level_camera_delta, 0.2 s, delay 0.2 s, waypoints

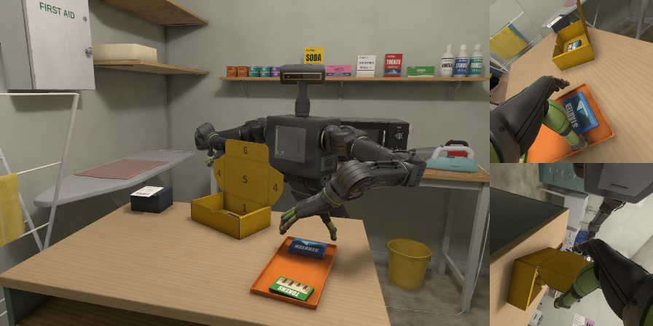R -70 282 1240, -5 48 -88, 100 2 -4, 96, tips 15 -17 120, 21 107 124, 4 112 123, -12 112 119, -28 109 99. L 183 387 857, 4 99 16, 91 3 -40, 96, tips 15 21 118, 21 -114 121, 4 -115 120, -13 -116 116, -28 -112 97. Base. Camera 445, 0 21 98, 100 -1 0

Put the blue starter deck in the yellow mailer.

R499500501500500500500t500500500i500505497m500500499r500500500l500500500 L500512500500500500500t501500500i499496497m500500500r500500500l500500500 B500500500
